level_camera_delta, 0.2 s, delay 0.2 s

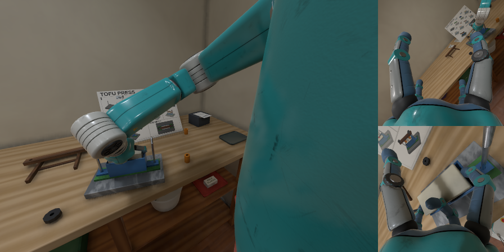R -215 261 364, -21 69 69, 18 72 -67, 59, tips 0 -90 114, 54 0 123, 0 -17 79, -59 0 122. L -391 -29 -234, -11 7 99, 99 -5 11, 126, tips 0 73 123, 73 0 123, 0 -73 123, -73 0 123. Base. Head -60 23. Camera 360, 0 40 92, 100 0 0

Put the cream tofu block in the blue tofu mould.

R502503499499500501499t500500500i487500500m500500501r515500501 L500500501 B500500500 E501500
